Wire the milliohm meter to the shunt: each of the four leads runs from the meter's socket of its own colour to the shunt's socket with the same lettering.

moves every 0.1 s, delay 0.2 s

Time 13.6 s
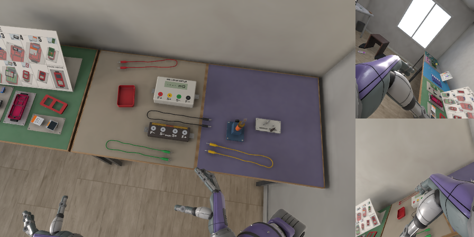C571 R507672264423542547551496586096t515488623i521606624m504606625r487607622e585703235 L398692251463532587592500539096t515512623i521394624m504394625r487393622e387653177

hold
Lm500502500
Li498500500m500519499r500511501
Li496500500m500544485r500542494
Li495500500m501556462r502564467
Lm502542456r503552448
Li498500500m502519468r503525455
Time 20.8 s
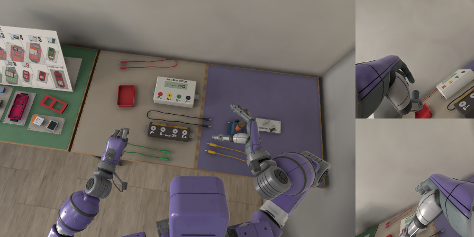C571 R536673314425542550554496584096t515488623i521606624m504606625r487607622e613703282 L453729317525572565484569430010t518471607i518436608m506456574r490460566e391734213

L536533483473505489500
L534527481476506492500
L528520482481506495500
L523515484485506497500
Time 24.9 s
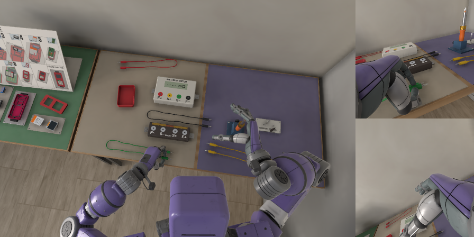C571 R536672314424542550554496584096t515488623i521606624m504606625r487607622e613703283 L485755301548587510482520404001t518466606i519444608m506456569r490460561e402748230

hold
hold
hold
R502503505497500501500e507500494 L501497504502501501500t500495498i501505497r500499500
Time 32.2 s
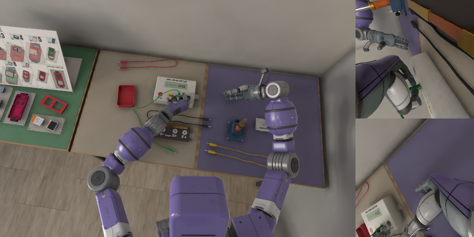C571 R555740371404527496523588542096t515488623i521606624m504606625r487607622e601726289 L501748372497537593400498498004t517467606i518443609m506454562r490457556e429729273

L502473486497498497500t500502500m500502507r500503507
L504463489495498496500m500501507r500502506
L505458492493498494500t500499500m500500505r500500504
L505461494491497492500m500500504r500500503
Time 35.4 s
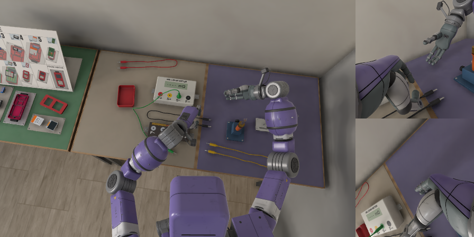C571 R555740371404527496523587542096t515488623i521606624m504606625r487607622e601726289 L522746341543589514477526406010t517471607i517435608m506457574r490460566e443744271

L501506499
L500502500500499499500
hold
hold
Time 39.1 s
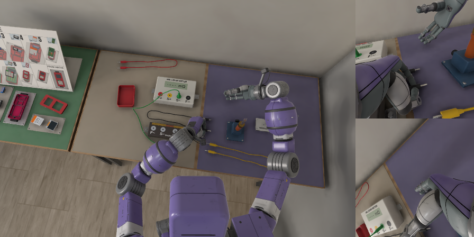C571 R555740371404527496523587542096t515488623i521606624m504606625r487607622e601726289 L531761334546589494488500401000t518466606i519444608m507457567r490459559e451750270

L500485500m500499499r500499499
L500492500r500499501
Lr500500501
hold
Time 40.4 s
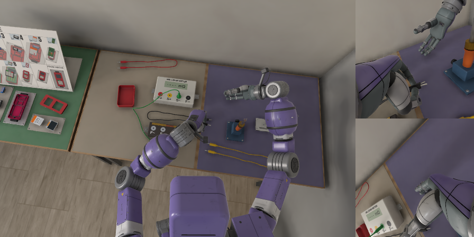C571 R555740371404527496523587542096t515488623i521606624m504606625r487607622e601726289 L529750338533594501477510403001t518466606i519444608m506455564r490457556e451741275

L496491511511509511500
L495490511511509511500
L495491511511508511500e494485504
L495492511512509511500
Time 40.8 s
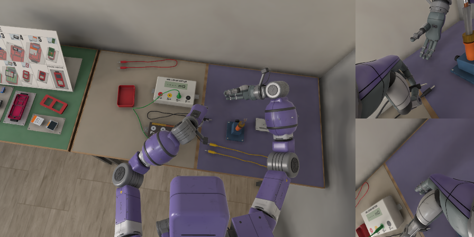C571 R555740371404527496523587542096t515488623i521606624m504606625r487607622e601726289 L526745343517597514461520410001t518466606i519444608m506455563r490457556e450735278

L496492511512509511500
L495492511511509511500
L495492510511508511500
L495492511511509512500
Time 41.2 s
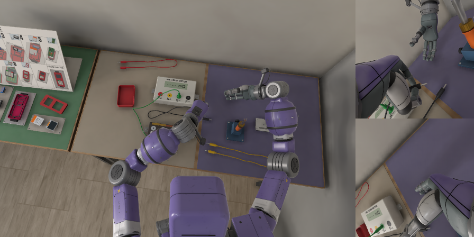C571 R555740371404527496523587542096t515488623i521606624m504606625r487607622e601726289 L524741349504595530446527420001t518466606i519445608m506455563r490457556e448729279

L495493511511509512500
L495492511511509511500
L495493511512509511500
L494493511512509511500
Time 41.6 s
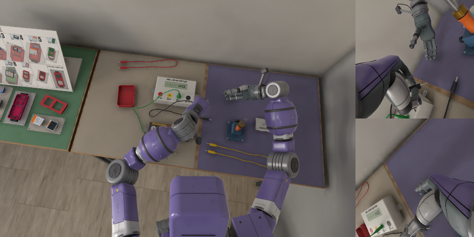C571 R555740371404527496523588542096t515488623i521606624m504606625r487607622e601726289 L521738354493589545432528433001t518466606i519445608m506455563r490457556e447725280

L494493511511509511500
L494493511511509511500
L495493511511509511500
L494493511511509512500
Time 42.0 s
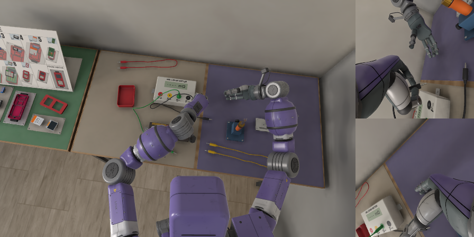C571 R555740371404527496523587542096t515488623i521606624m504606625r487607622e601726289 L518734359485578561419526447001t518466606i519445608m506455563r490457556e444722280

L494493511511509511500
L494494511512509511500
L494498511511509511500
L494504511511509511500
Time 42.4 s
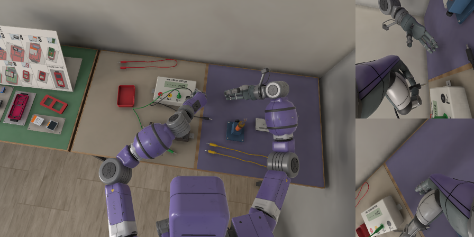C571 R555740371404527496523587542096t515488623i521606624m504606625r487607622e601726289 L515730365482562576408517465001t518466606i519445608m506455563r490457556e441719280

L494512511511508511500
L494519509510507510500
L495522507507506507500
L497522505505504505500
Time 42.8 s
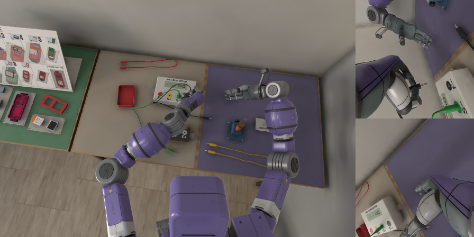C571 R555740371404527496523587542096t515488623i521606624m504606625r487607622e601726289 L513732370483548586403507477001t518466606i519445608m506455563r490457556e439719280

L499516503503502503500
L500512501501501501500
L500505500
hold
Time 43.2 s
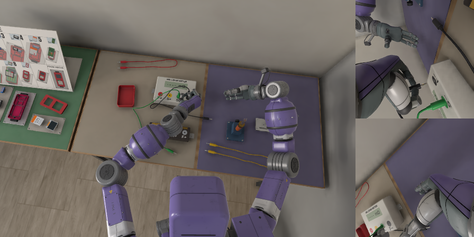C571 R555740371404527496523587542096t515488623i521606624m504606625r487607622e601726289 L512740373485539591401500484001t518466606i519445608m506455563r490457556e438723278

hold
hold
hold
hold
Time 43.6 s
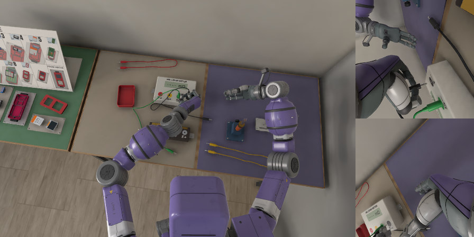C571 R555740371404527496523587542096t515488623i521606624m504606625r487607622e601726289 L512741373486539591401500484001t518466606i519445608m506455563r490457556e438724278

hold
hold
hold
hold
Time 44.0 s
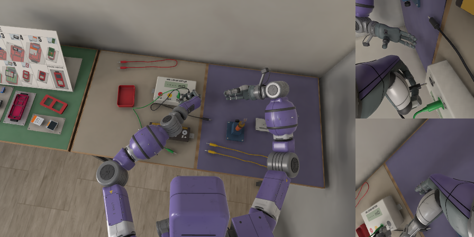C571 R555740371404527496523587542096t515488623i521606624m504606625r487607622e601726289 L512741373485539591401501484001t518466606i519445608m506455563r490457556e438724278

hold
hold
hold
hold
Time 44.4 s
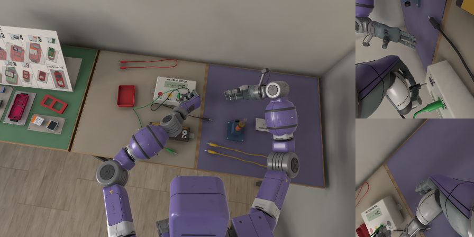C571 R555740371404527496523587542096t515488623i521606624m504606625r487607622e601726289 L512741373485539591401501484001t518466606i519445608m506455563r490457556e438724278

hold
hold
hold
L500502499498500501500e500493502
L500504498497500502500
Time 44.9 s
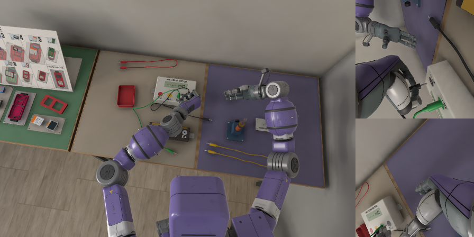C571 R555740371404527496523587542096t515488623i521606624m504606625r487607622e601726289 L512741373485539591401501484001t518466606i519445608m506455563r490457556e438724278

L499503499498500502500i502508495m500500499
L500503500
L500503500
L501504500
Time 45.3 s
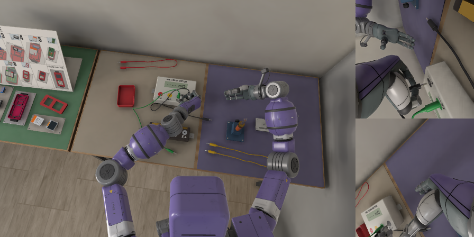C571 R555740371404527496523588542096t515488623i521606624m504606625r487607622e601726289 L512743372485541590401498484001t518466606i519445608m506455563r490457556e438722279

L500504500
L500504500
L499504500
L499505500
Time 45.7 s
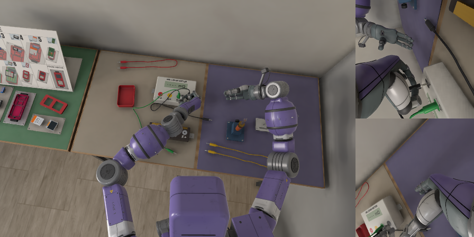C571 R555740371404527496523587542096t515488623i521606624m504606625r487607622e601726289 L512744372485541590401498484001t518466606i520445608m507455563r490457556e439723278

hold
Lt501492497i501509495
Lt502490496i501511494
Lt502488494i502512493
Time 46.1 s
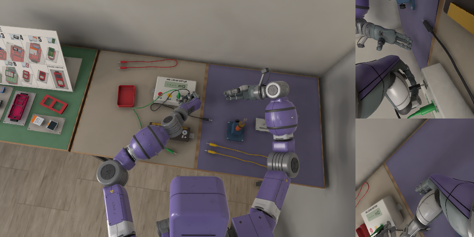C571 R555740371404527496523587542096t515488623i521606624m504606625r487607622e601726289 L512745372485541590401498484001t518466606i520445608m507455563r490457556e439724278

Lt502487493i501514491
Lt502485492i501516489
Lt503486492i503514490
Lt502485491i503515489
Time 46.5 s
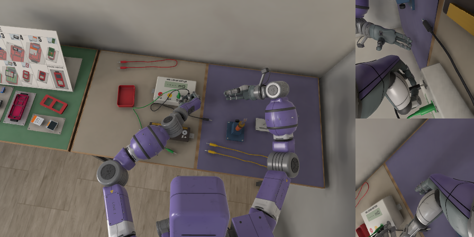C571 R555740371404527496523587542096t515488623i521606624m504606625r487607622e601726289 L511746372485541590401498484001t518466607i519445608m507455563r490457556e438724278

Lt502483490i503516488
hold
Lt502485492i503514490r500500499
Lt502488494i502512492
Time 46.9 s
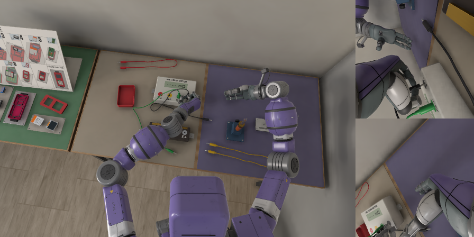C571 R555740371404527496523587542096t515488623i521606624m504606625r487607622e601726289 L511746372485541590401498484001t518466607i519445608m507455563r490457556e439724278

Lt502493496i502508495
Lt502492496
L500503500t502489494i501512492
L499505500t502487493i501514490
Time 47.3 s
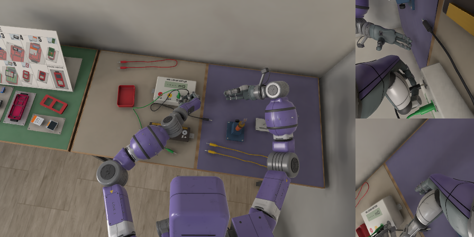C571 R555740371404527496523587542096t515488623i521606624m504606625r487607622e601726289 L512745372485541590401498484001t518466607i520445608m507455563r490457555e439724278

L499507500t502485492i501516489
L498507500t503483490i502517487
L499507500t504481489i504518487
L499509500
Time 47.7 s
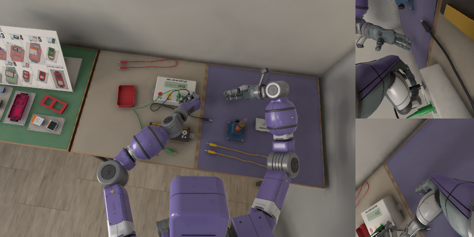C571 R555740371404527496523587542096t515488623i521606624m504606625r487607622e601726289 L512747372485541590401498484001t518466607i519445608m507455563r490457555e439724278

L499509500i504518487
hold
hold
hold
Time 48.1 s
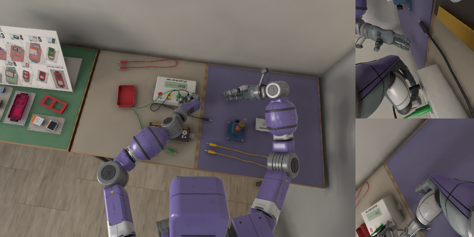C571 R555740371404527496523587543096t515488623i521606624m504606625r487607622e601726289 L512748372485541590401498484001t518466607i519445608m507455563r490457555e439726278

hold
Rm500498500
Ri498500500m500481499r500489501
Ri496500500m500456485r500458494
Ri495500500m502444462r502436467
Rm502457456r503448447
